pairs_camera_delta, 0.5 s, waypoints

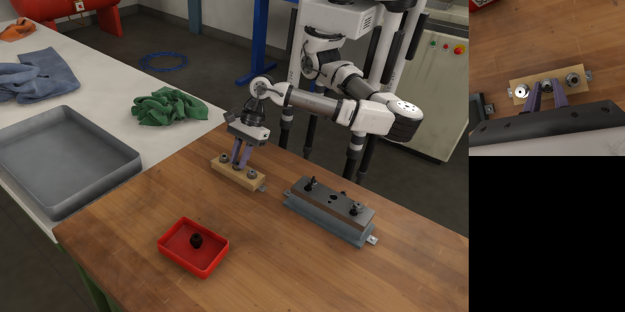R 10 17 985, -29 90 33, -76 -43 49, 23. Base. Camera 679, 2 -78 -63

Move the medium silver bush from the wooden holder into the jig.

position x=+0 y=-9 z=-7 rotation rx=+0.1 ry=+0.0 rz=+0.1 grip=-23 | base forward=+0 left=+0 turn_left=+0.0
